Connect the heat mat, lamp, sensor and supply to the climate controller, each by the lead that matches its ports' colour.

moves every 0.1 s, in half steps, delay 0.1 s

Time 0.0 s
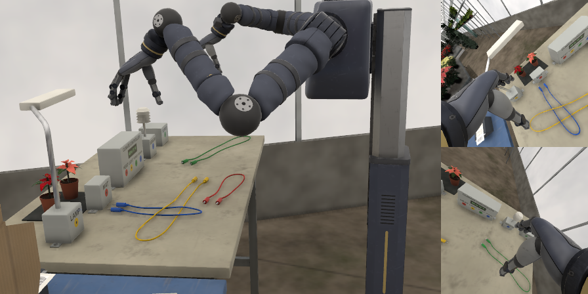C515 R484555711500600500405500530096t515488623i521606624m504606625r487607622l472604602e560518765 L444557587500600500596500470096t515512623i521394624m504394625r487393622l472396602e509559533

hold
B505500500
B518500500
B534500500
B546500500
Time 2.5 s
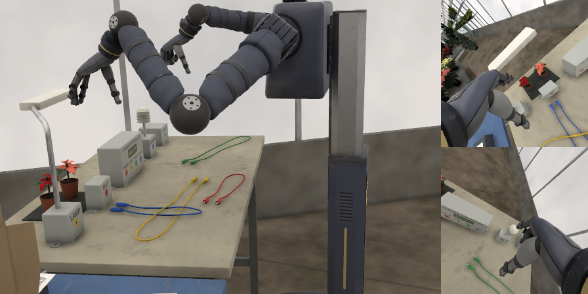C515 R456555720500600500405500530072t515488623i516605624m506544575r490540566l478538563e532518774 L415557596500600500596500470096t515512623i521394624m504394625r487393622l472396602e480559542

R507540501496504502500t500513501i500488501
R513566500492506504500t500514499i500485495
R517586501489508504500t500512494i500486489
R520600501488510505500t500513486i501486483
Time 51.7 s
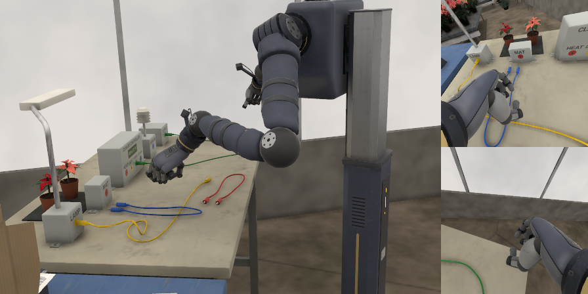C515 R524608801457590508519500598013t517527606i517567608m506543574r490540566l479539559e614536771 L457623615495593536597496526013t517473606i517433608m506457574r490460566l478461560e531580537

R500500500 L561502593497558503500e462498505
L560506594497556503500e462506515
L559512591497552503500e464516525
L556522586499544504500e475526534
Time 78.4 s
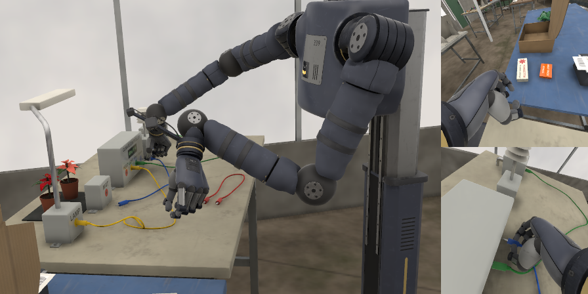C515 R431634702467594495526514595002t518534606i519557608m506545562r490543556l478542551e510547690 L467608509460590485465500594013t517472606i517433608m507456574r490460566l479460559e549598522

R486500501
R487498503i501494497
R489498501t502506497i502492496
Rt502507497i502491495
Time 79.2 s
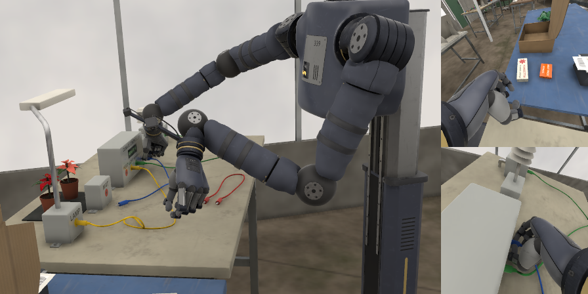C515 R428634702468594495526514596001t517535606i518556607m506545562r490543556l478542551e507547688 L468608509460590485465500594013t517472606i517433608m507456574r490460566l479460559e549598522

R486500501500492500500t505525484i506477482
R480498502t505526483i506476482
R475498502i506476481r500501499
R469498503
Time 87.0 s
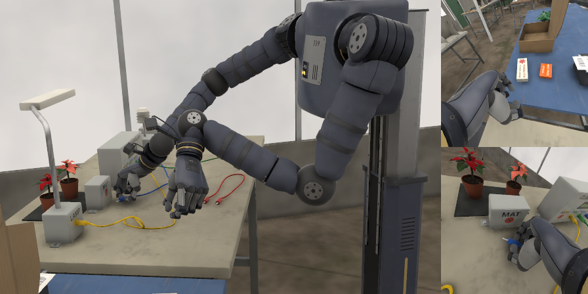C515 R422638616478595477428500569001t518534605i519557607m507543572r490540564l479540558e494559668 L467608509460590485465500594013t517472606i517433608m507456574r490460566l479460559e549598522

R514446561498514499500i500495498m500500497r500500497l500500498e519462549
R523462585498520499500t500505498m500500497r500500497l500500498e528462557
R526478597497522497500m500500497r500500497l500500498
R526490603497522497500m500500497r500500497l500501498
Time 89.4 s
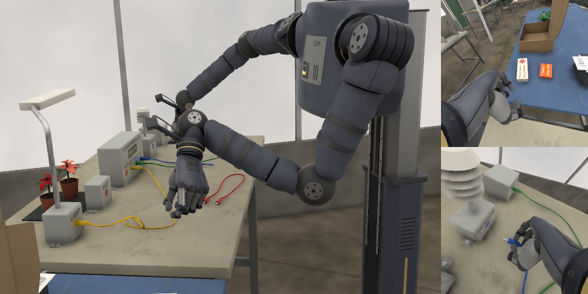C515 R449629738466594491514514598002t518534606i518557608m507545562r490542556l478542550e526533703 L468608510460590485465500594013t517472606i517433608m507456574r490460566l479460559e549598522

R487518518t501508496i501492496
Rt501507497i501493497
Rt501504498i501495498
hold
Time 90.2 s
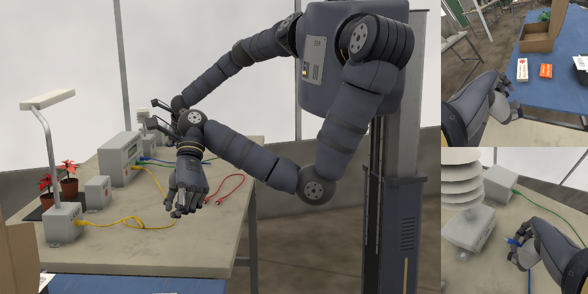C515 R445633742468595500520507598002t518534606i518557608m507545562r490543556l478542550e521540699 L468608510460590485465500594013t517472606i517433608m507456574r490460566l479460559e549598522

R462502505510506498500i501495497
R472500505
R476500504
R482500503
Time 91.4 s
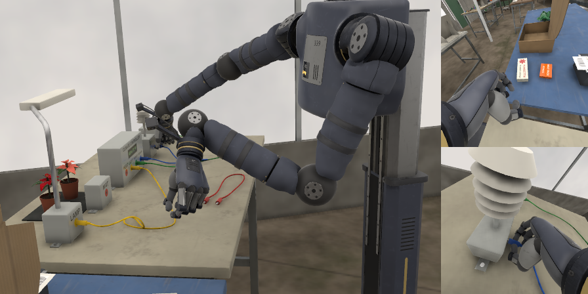C515 R435634744470595508524500597001t517535605i519557607m507545562r490543556l478542550e507549688 L468608510460590485465500594013t517472606i517433608m507456574r490460566l479460559e549598522

R490500499500496500500t504521488i504480486r500500501
R484500500500492500500t505524484i506477482
R480500499t505525483i506476482r499500500
R476502498t505525483
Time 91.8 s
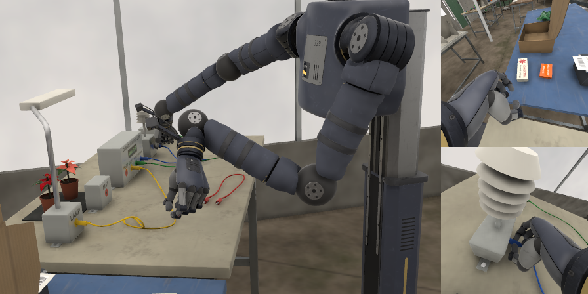C515 R434634745470595507521499598000t517535605i519556607m507545563r490543557l478542551e507550687 L468608509459590485465500594013t517472606i517433608m507456574r490460566l479460559e549598522

R470502498r500500499
R466502497t505525483i506476482
R469502497
R474502497500498503500 L493502502
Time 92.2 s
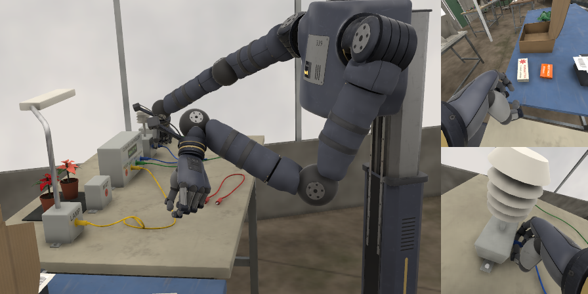C515 R431634745470595508522499598000t512537604i519557608m507545563r490543556l478542551e502553681 L468607509459590485465500594013t517472606i517433608m507456574r490460566l479460559e549598522

R482502500501496508500 L493502502
R493502499501496514500
R501502498502496520500
R507504498502498520500
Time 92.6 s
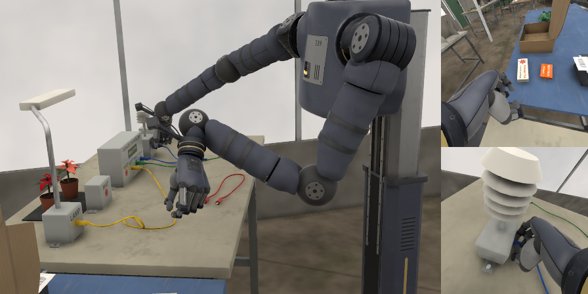C515 R431634745463593509521499598000t512537604i518557608m507545563r490543556l478542551e506551685 L468607509459590485465500594013t517472606i517433608m507456574r490460566l479460559e549598522

R506502499 L496502502
hold
R501502498t508523485i506476482m500500499l501500499
R503502500t507520487i505478484 L500500500
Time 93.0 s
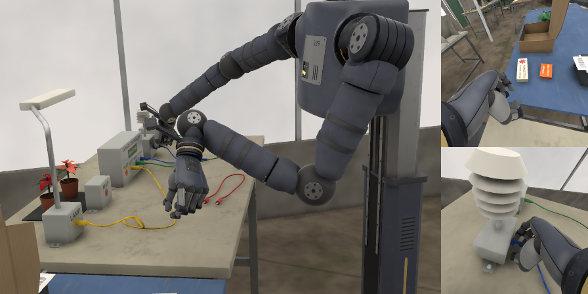C515 R431634745457590509521500598000t513537605i518557608m507545563r490543556l478542551e510549690 L467608509460590485465500594013t517472606i517433608m507456574r490460566l479460559e549598522

Rt505515491i504483489
R500502500t501506497i501494497m500500501l500500501
R499502502t500499500i500501500m500500501
R499502502t500498500i500502500
Rt500496501i500503500
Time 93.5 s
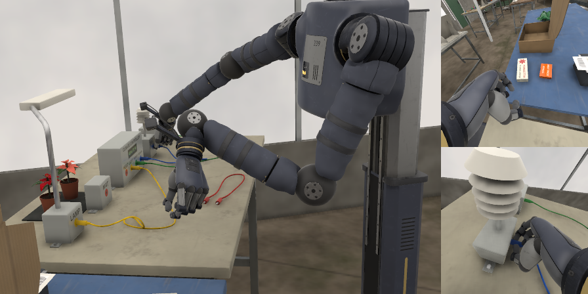C515 R431634745457590509520500598001t513536605i518558609m507545563r490543556l478542551e510549690 L467608509460590485465500594013t517472606i517433608m507456574r490460566l479460559e549598522

R500502500t500495501i499503499
R504500498t502491501i499509499m500499505r500500503l500498503
R522488495t504492501i499507499m500500506r500499504l500499503 L501500498
R544474495500498500500t504497500i500504500m500500506r500498507l501498505
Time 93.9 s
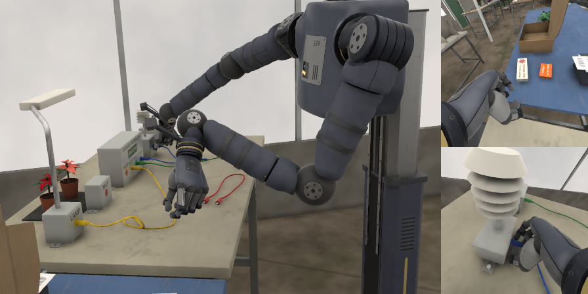C515 R432634745457590509520500598009t513530606i518563608m507545564r490543557l478542552e511549690 L467608510460590485465500594013t517472606i517433608m507456574r490460566l479460559e549598523

R563456490500494500500m500500506l500500503
R570448475500488500500t501502500m500499505r500500503
R568456447498478499500r500500502l500500502
R561472421498468496500r500500502
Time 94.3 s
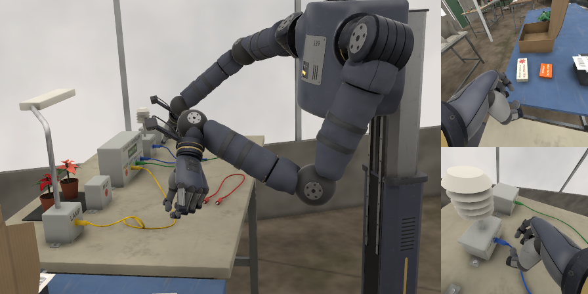C515 R443626742457590508516499599014t517527606i518567608m507544572r490541563l478540557e523536701 L467608510460590485465500594013t517472606i517433608m507456574r490460566l479460559e549598522

R551486405498464496500
R545494397500464497500l501500501
R542500394500464497500r500499501
R540502396500464497500
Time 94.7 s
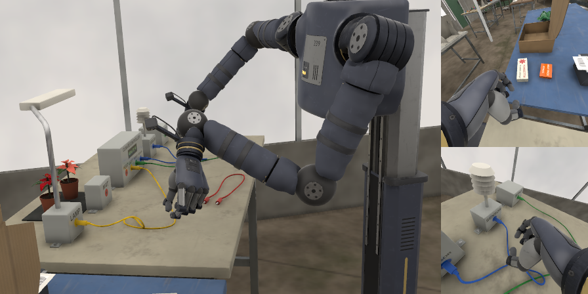C515 R455622723458591497492499600013t517527606i518567608m507544574r490541565l478540558e535525706 L467608509460590485465500594013t517472606i517433608m507456574r490460566l479460559e549598522

R540502396498464496500l500499501
R540502396500464497500
R539502397500464497500
R539500397500464497500
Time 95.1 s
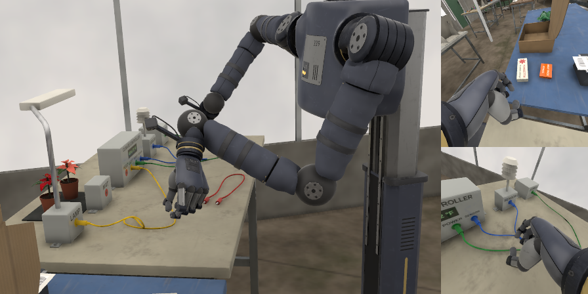C515 R464623700462592487466499594013t517527606i518567608m507544574r490540566l479539559e538520707 L467608509460590485465500594013t517472606i517433608m507456574r490460566l479460559e549598522

R539500397500464497500
R540502396500464497500
R540502396501464498500
R540502396503464497500
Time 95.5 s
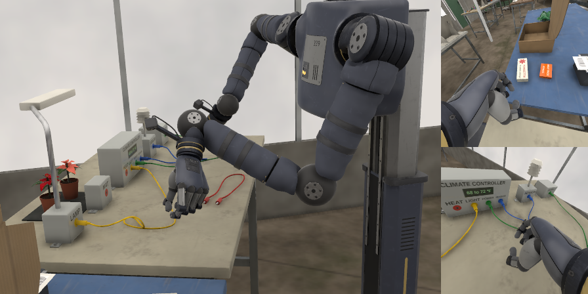C515 R472623678469593479443500582013t517527606i518567608m507544574r490540566l478539560e538520707 L467608509460590485465500594013t517472606i517433608m507456574r490460566l479460559e549598522

R539502397503464497500
R539502397501464498500
R538502396501464498500
R539502394501464498500
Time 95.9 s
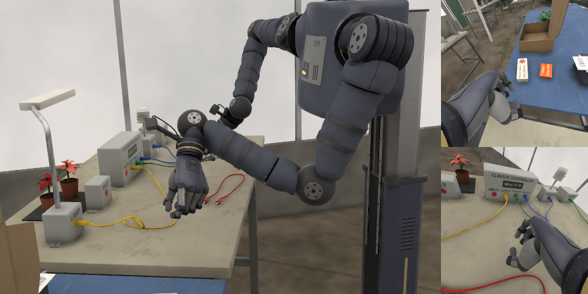C515 R481623656477594473423499564013t517527606i518567608m507544574r490540566l478539560e535525706 L467608509460590485465500594013t517472606i517433608m507456574r490460566l479460559e549598522

R540506396501466498500e467548486
R538510399501468498500e460554479
R534520403501470498500 L500500500
R533534413501476498500
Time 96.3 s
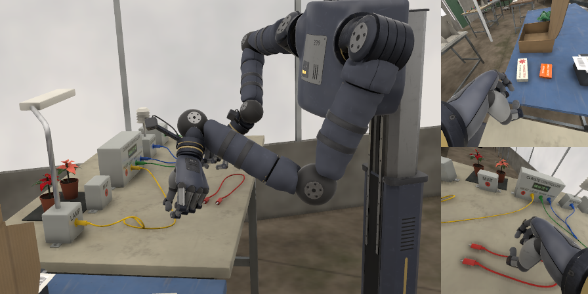C515 R490624633485594470410500543013t517527606i518567608m507544574r490540566l478539560e529535703 L467608509460590485465500594013t517472606i517433608m507456574r490460566l479460559e549598522

R525538435501484498500
R517534457500490500500
R511522478
R504506493500498500500
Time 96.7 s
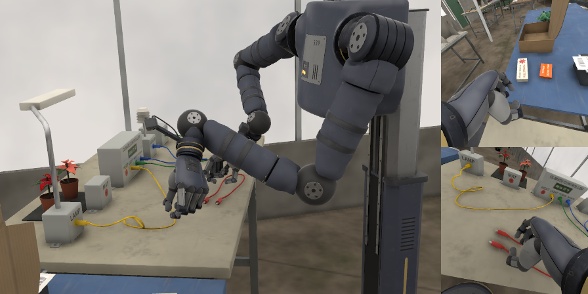C515 R495632619490595469405500531013t517527606i518567608m507544574r490540566l478539560e522549697 L467608509460590485465500594013t517472606i517433608m507456574r490460566l479460559e549598522

R500500500
hold
R500502497
R497516479
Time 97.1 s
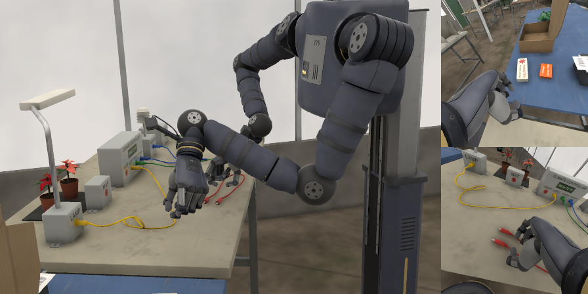C515 R496633618490595469405500530013t517527606i518567608m507544574r490540566l478539560e522550696 L467608509460590485465500594013t517472606i517433608m507456574r490460566l479460559e549598522

R492530462
R494536461
R495536472e480536471
R497530487
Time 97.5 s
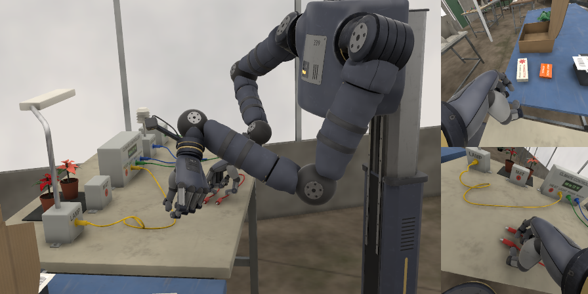C515 R495638612490595469405500530013t517527606i518567608m507544574r490540566l478539560e519558691 L467608509460590485465500594013t517472606i517433608m507456574r490460566l479460559e549598522

R500522497
R500512500
R500504500
Ri499500500
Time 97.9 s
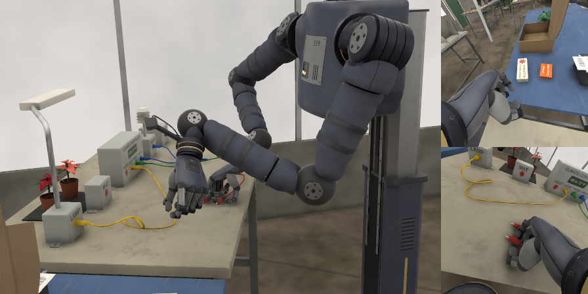C515 R495643610490594469405500530013t517528606i518566608m507544574r490540566l478539560e517561689 L467608509460590485465500594013t517472606i517433608m507456574r490460566l479460559e549598522

hold
hold
R499504502t500504501i500496500
Ri501495500
R496504502
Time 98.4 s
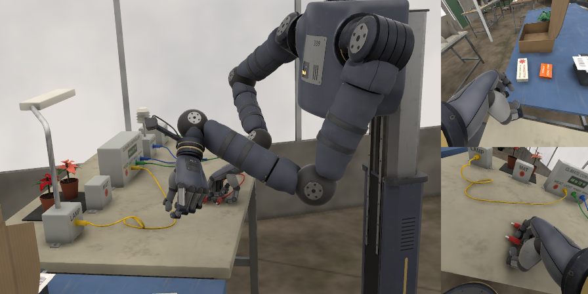C515 R495643610490595469405500530012t517528606i517566608m507544574r490540566l478539560e517561689 L467608509460590485465500594013t517472606i517433608m507456574r490460566l479460559e549598522

R493504502t500503500i500495500
R492504504i500495500
R492502504t500502500i500495500
Rt500503500i501495500
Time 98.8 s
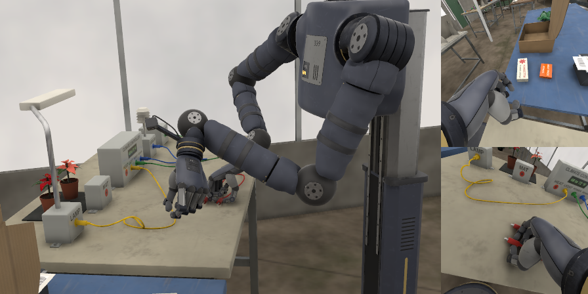C515 R494643610490595469405500530005t518532606i518559608m507544574r490540566l478539560e517561689 L468608509460590485465500594013t517472606i517433608m507456574r490460566l479460559e549598522

R499498502t500499500i500500501
R499482502t500504498i500497498m500500499r500500499l501500499
R494464501500502500500t501508496i502493495m500500497r500500497l501500497
R479444500500510500500i502493495
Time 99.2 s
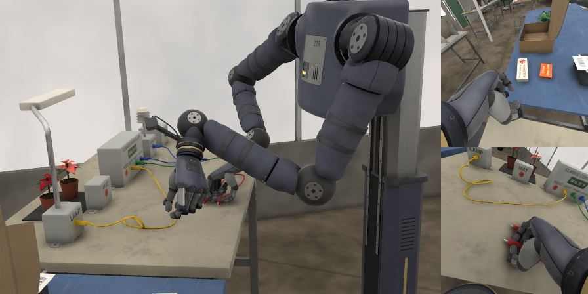C515 R493641611490595469405500530004t518532606i518557608m507544574r490540566l479539559e517560689 L467608509460590485465500594013t517472606i517433608m507456574r490460566l479460559e549598522

R460434501500520497500t500504499i501495498m500500497r500500497l501500497
R438444500498538496500t500504499m500500497r500500497l501500497e470490486
R421464501498552496500m500500497r500500497e457508467
R415482499497560495500t501505498i501494497m500500497r500500497l500500498e456522456
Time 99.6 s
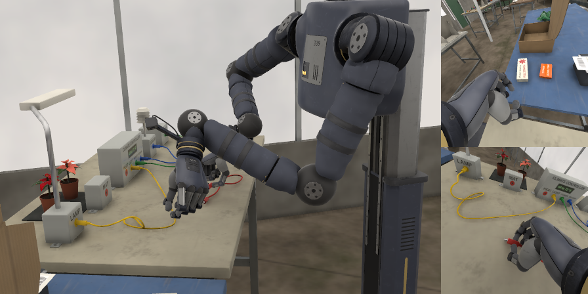C515 R485629611487595470410502545001t518534606i519557608m507544570r490540562l479539556e514556689 L468608510459590485465500594013t517472606i517433608m507456574r490460566l479460559e549598522

R416492500497562495500m500500497r500500497l500500498e460530448
R419496500495564496500m500500497e461530447
R419498500495564496500t501506497i501493497m500500497r500501498l500501498e464530444
R419498500494562498500t501507496i501492496m500500497e465526442
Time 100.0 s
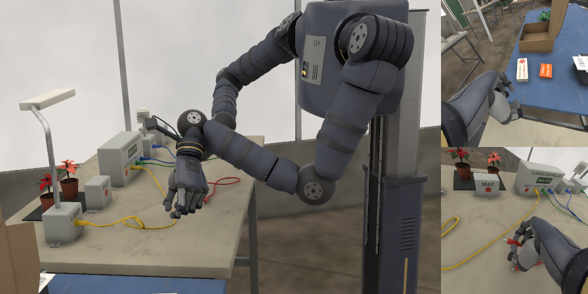C515 R467627611478594476439506579001t518534606i519557608m507544566r491539559l479539553e506561679 L467608509460590485465500594013t517472606i517433608m507456574r490460566l479460559e549598522

R419498500496562499500t501508495i501491495m500501498e465522439
R416500500496562499500t501507497i501493496r499501499l500501499
R411504501496560499500t500504498i500495497m500501499
R409514502496554499500t501505498i501494497r499501499
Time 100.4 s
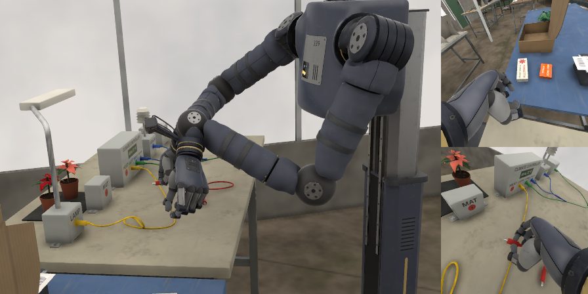C515 R449627612470594484481511598001t518534606i519556608m507545563r491540557l479540552e498566666 L467608509460590485465500594013t517472606i517433608m507456574r490460566l479460559e549598522

R411522504494546501500t501507497i501492496r500502499l500501500
R425526505497528500500t501508496i502491495e474500444
R448526506499512502500t501509495i501490494
R472514505500504503500t501511494i501489493
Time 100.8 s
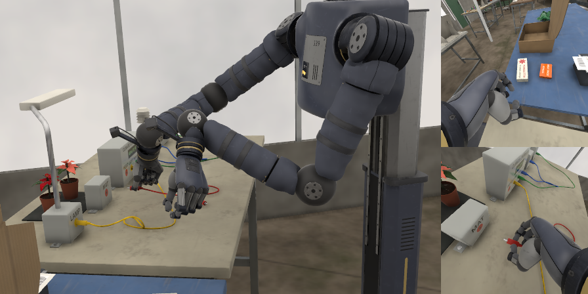C515 R431631612467594491514514598001t518534606i519556608m507545562r490542556l478542551e492569652 L467608509460590485465500594013t517472606i517433608m507456574r490460566l479460559e549598522

hold
Rt501509495i501491495
Rt502505497i496494497l500500499
Rt503504498i496496498
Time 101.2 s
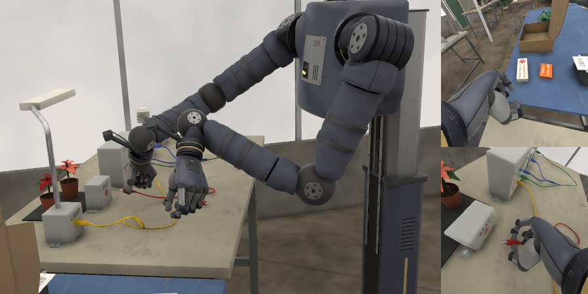C515 R427633613466594492516514598001t516535606i524555607m507545562r490543556l478542551e491569650 L467608509460590485465500594013t517472606i517433608m507456574r490460566l479460559e549598522

hold
R500500500
R497502500500502500500
R482504503500508497500
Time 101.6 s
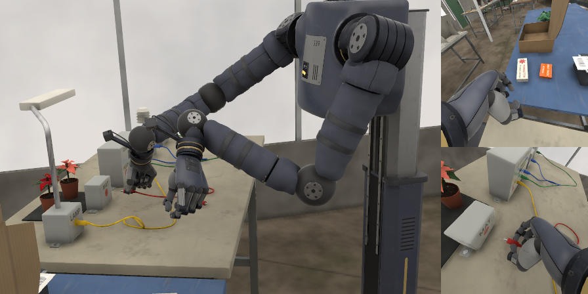C515 R427633613466594492516514598002t519534606i519556608m507545562r490543556l478542550e491569650 L467608509460590485465500594013t517472606i517433608m507456574r490460566l479460559e549598522

R469506506499512494500
R464506506
R465504505
R471500504
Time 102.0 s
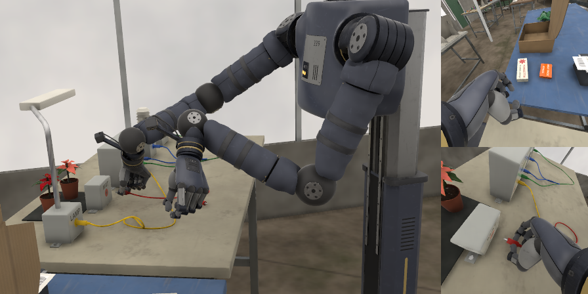C515 R422634614468594494522514597002t519534606i519556608m507545562r490543556l478542550e489568644 L467608509460590485465500594013t517472606i517433608m507456574r490460566l479460559e549598522

R476500504
R482500503
R482498503
R485498503
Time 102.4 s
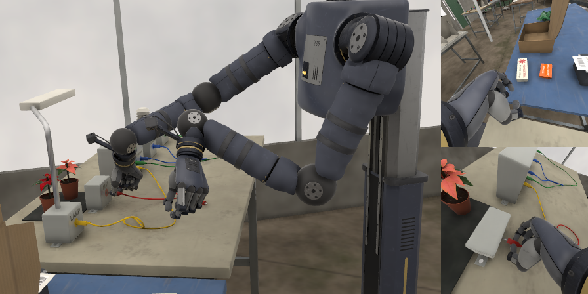C515 R416634615468594494522514597002t519534606i519556608m507545562r490543556l478542550e487567641 L467608509460590485465500594013t517472606i517433608m507456574r490460566l479460559e549598522

R490500502
R493500502t501506497i501494497
Rt501507496i501492496
Rt502508496i501491495
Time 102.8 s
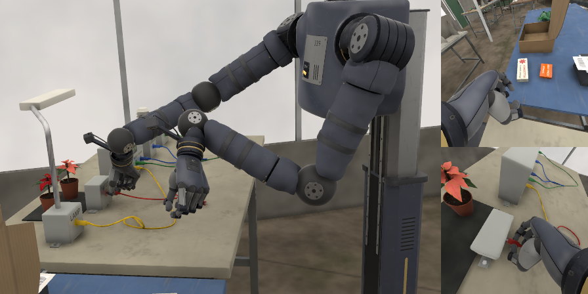C515 R415634615468594494522514597002t518534606i519557608m507545562r490543556l478542550e487566639 L468608509459590485465500594013t517472606i517433608m507456574r490460566l479460559e549598522

R494500501t502509495i501490494
Rt503514492i503486491m500500501l501500501
R490500502t504522486i505479485
R485500506500498500500t505524484i506477483
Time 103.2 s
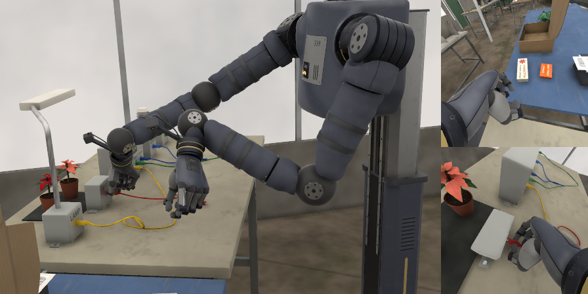C515 R415634615468594494522514597001t518535605i519556607m507545562r490543556l478542550e487566639 L468608509460590485465500594013t517472606i517433608m507456574r490460566l479460559e549598522

R479498506t505526483i506476482
R475498508500498500500
R470498508
R467498509t505525483i506475481m500500499
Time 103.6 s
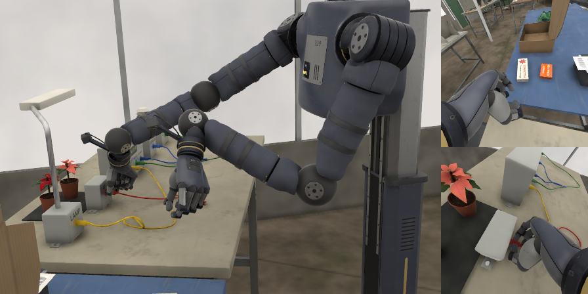C515 R413634616468595493520514597000t517536605i519556608m507545563r490543556l479542551e486566637 L468607509459590485465500594013t517472606i517433608m507456574r490460566l479460559e549598522

hold
R475500508500500503500
R485500506502500510500
R493502505503502515500
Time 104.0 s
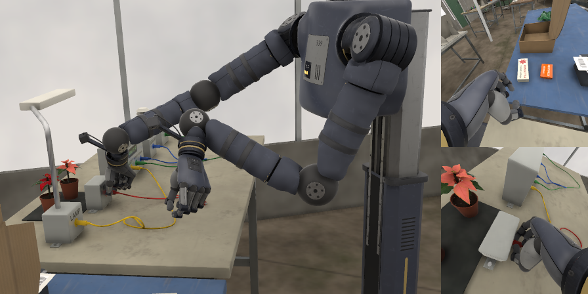C515 R411634616468595493521514597000t513537605i518557608m507545562r490543556l479542551e485565636 L468607509459590485465500594013t517472606i517433608m507456574r490460566l479460559e549598522

R502502501503502518500
R506502499503502518500e506504521
hold
hold
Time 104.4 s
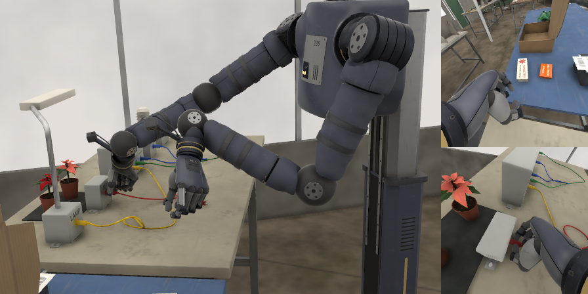C515 R412634616457590496520514597000t514536605i519556608m507545562r490543556l479542551e487567640 L467608509460590485465500594013t517472606i517433608m507456574r490460566l479460559e549598522

Rt506521486i505478483
Rt503511494i502488493
Rt500499500i500499500
Rt500498500i499501500
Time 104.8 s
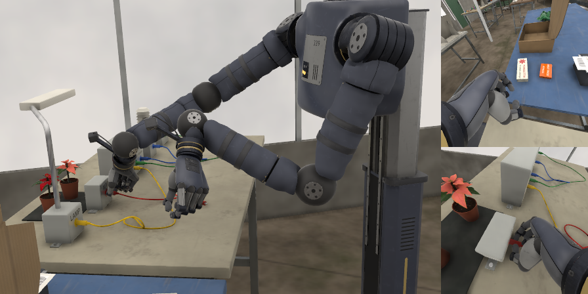C515 R412634616456590496520514597000t515536605i520557609m507545562r490543556l479542551e487567641 L467608509460590485465500594013t517472606i517433608m507456574r490460566l479460559e549598522

Rt499497500i496502499
Rt500496500i499503499
Rt500491502i498509499m500499503r500499502l500499501
Rt502493501i498510499m500498507r500497504l501497503
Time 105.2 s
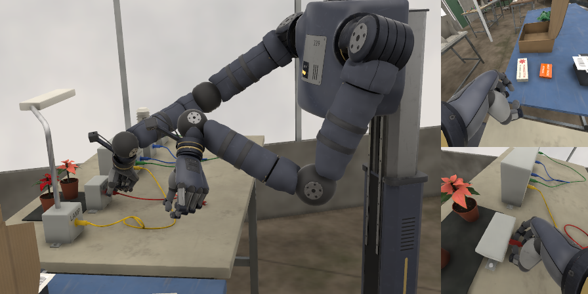C515 R412634616456590496520514597005t514533605i519560609m507545562r490543556l479542551e487567641 L467608509460590485465500594013t517472606i517433608m507456574r490460566l479460559e549598522

Rt503497500i499506499m500498508r500498506l500498505
R500500500i500501500m500499507r500499504l500499503
Rm500500505l500500502
Rr500500502l500500502
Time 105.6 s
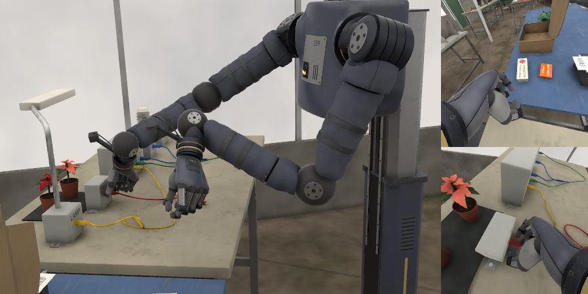C515 R412634616456590496520514597014t517527606i517568608m507543570r490540562l478539555e487567641 L467608509460590485465500594013t517472606i517433608m507456574r490460566l479460559e549598522

Ri500499500
Rt500500501m499501501r500500502
R503500500r500500502l501500502
R514492499r500500502
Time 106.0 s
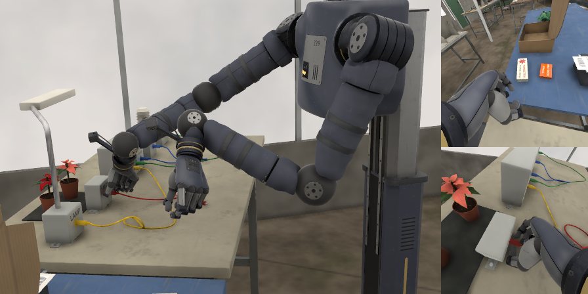C515 R412634616456590496520514597013t517527606i517567608m506543574r490540564l478539557e487567641 L467608509460590485465500594013t517472606i517433608m507456574r490460566l479460559e549598522

R531482497r500500502
R548468493502496501500l500500501
R562456492501492498500
R572454495501478498500
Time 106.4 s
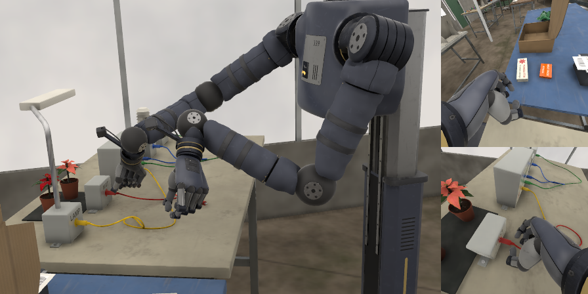C515 R419629615455589496518513597013t517527607i517567608m506544574r490540566l479539559e489567646 L467608509460590485465500594013t517472606i517433608m507456574r490460566l479460559e549598522

R581464500503460497500
R586480507507446495500e533480588
R582490508507442495500e533474585
R576498509507442495500e537474578
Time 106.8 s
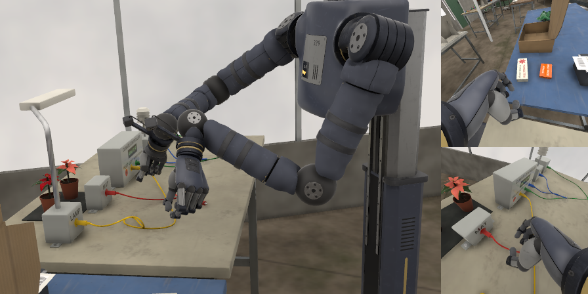C515 R437622615460591486488510599013t517527607i517567608m506544574r490540566l479539559e495565663 L467608509460590485465500594013t517472606i517433608m507456574r490460566l479460559e549598522

R572502511507442495500e541474573
R572502511507442498500e540466570
R572504511507442498500
R572502511507442498500
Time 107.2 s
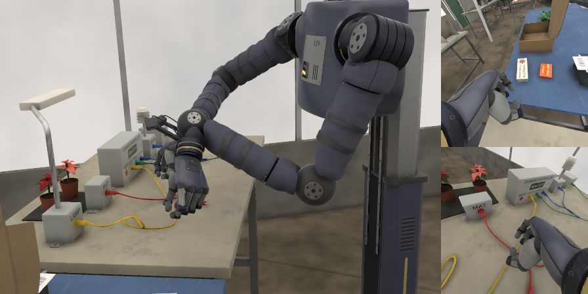C515 R453623616471592475448506585013t517527607i517567608m506544574r490540566l479539559e503559678 L467608509460590485465500594013t517472606i517433608m507456574r490460566l479460559e549598522

R572502511506442499500
R572504511506442502500
R575508510506442502500
R578518510506448502500
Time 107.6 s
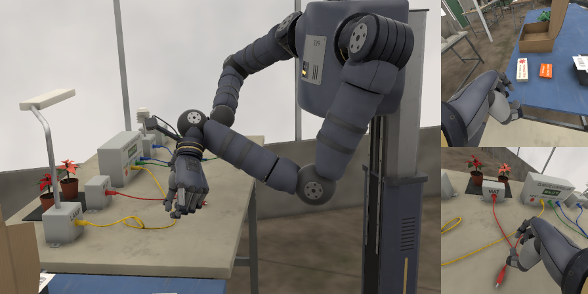C515 R468624619482594470417502556013t517527607i517567608m506544574r490540566l479539559e513551691 L467608509460590485465500594013t517472606i517433608m507456574r490460566l479460559e549598522

R578532510504456501500
R568538510503470500500
R550536508500484500500
R529526503500494500500
